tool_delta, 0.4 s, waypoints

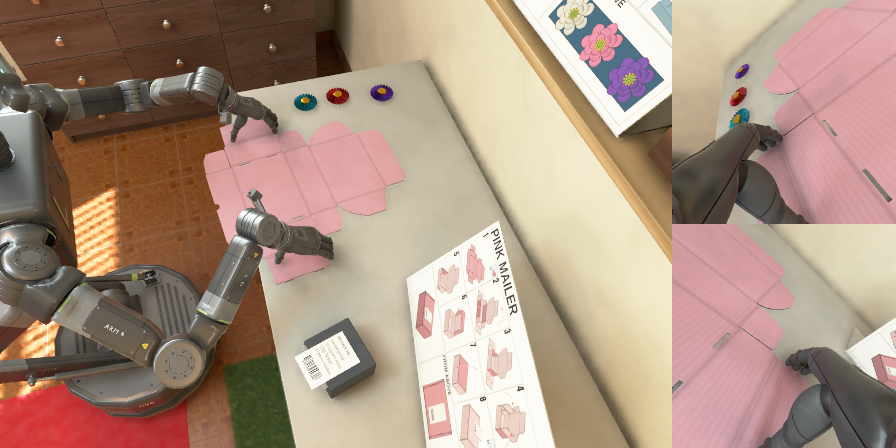R -78 1061 570, -7 100 -3, 93 7 35, 96, tips 15 -15 122, 21 109 122, 4 111 124, -13 110 120, -28 107 100. L -232 1061 963, -7 100 -3, -93 -8 -36, 96, tips 15 15 122, 21 -109 122, 4 -110 124, -13 -110 120, -28 -107 100. Base. Camera 1878, 1 85 53, 100 -1 0

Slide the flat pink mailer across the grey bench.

R500462493502500500500t500500500i500499500m500496501r500500500 L499531493499501501500t500500500i500500500m500501500r500500500l500500500 B500500500
